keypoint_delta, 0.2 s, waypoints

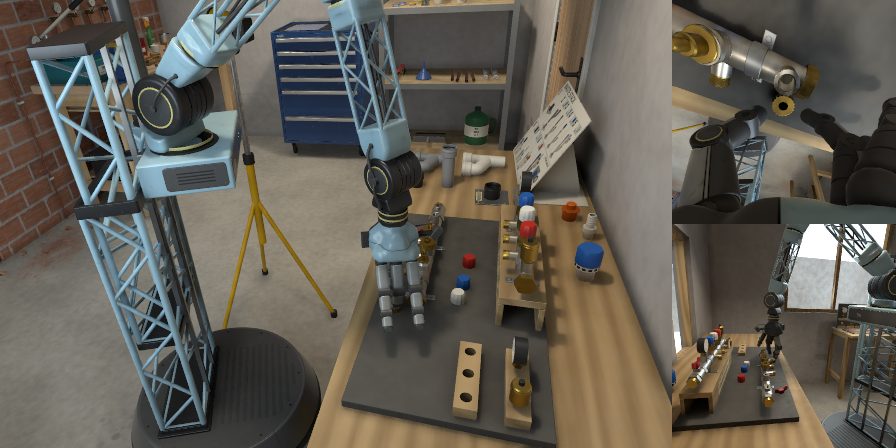R 80 663 833, 0 100 0, 6 0 -100, 45, tips 0 -35 176, 30 124 157, 0 33 178, -30 119 162. Base. Camera 733, -3 51 86, 100 7 0

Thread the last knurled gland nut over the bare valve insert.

R500514500500500504500500495t500500500i500499500m500500500r500504497 B500500500
